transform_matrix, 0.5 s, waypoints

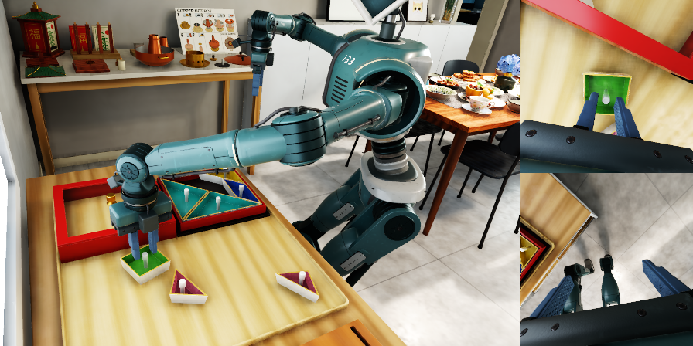R 373 -185 236, 0 0 -100, 0 -100 0, 110. L 523 482 58, 0 0 -100, -72 -69 0, 27. Base. Camera 255 1090 617, 6 -87 -49, -99 -11 8
right matrix: 1.000 0.000 0.000 0.373 0.000 -1.000 0.000 -0.185 0.000 0.000 -1.000 0.236; gripper: 0.110
left matrix: 0.689 -0.725 0.002 0.523 -0.725 -0.689 -0.002 0.482 0.003 0.000 -1.000 0.058; gripper: 0.027
base: 0.000 0.000 0.000

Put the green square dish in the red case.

left matrix: 0.689 -0.725 0.003 0.523 -0.725 -0.689 -0.002 0.482 0.003 -0.001 -1.000 0.048; gripper: 0.000
